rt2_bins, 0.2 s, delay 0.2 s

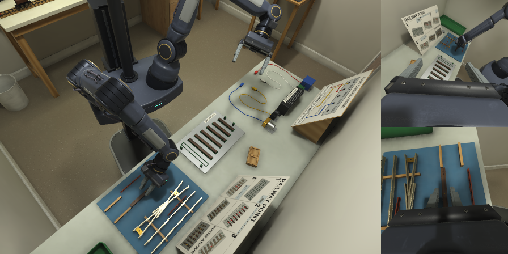R 511 -176 46, 17 -61 -77, -96 -27 0, 27. L 379 378 407, 47 -71 -52, -74 -64 20, 110. Base. Camera 842 -231 1015, -44 34 -83, 52 85 7

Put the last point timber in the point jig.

0 127 128 125 128 128 128 193 128 128 128 128 128 128 0 128 128 128
